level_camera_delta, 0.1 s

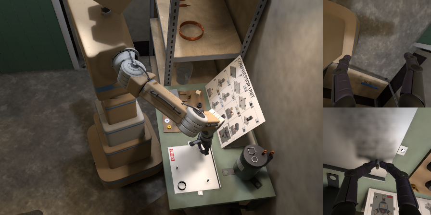R 260 1350 624, 0 100 0, -37 0 93, 7, tips 0 -11 146, 0 12 146. L -424 1562 1297, -16 99 5, -65 -14 75, 126, tips 0 75 146, 0 -74 147. Base. Camera 2181, 3 84 55, 100 -4 0

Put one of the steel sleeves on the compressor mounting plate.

R500499500500500500493t500501499i500497499 L500500500500500500500 B500500500
